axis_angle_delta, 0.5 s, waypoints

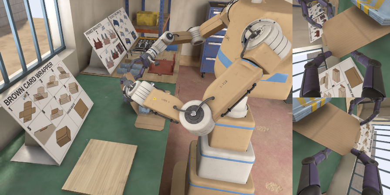R 526 -80 134, 49 75 -44, 23 37 90, 51, tips 0 -34 146, 0 34 146. L 526 86 133, 49 -76 -43, -24 36 -90, 52, tips 0 35 146, 0 -34 147. Base. Camera 259 987 664, 15 -84 -52, -98 -19 2

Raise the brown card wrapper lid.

right position: -0.8 -2.0 0.4; rotation: 0.03 -0.05 1.00 0.1; gripper: 4.9; thumb: 0.0 0.2 -0.1; index: 0.0 0.0 0.0
left position: -0.6 2.2 0.4; rotation: -0.51 0.85 0.11 0.6; gripper: 5.1; thumb: 0.0 -0.1 0.0; index: 0.0 0.1 0.0
base: 0.0 -0.1 0.0
